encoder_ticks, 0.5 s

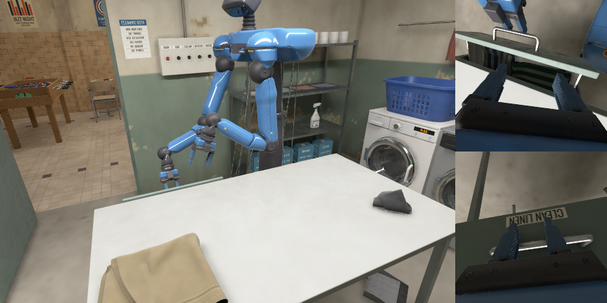R joints -23 24 55 34 -68 -76, 526 103 742, 0 56 -83, -100 0 0, 44. L joints -10 -14 138 -1 -103 99, 392 164 921, 37 -5 -93, -93 0 -37, 80. Torso joints 675. Base. Camera 702 1313 1476, -35 -85 -39, -92 39 -3
1781,2320,2678,2434,1274,1178,44,1939,1893,3623,2042,878,3170,80,675,0,0,2048

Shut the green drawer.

1726,2375,2590,2437,1331,1208,44,1940,1892,3623,2043,879,3169,80,675,0,0,2048
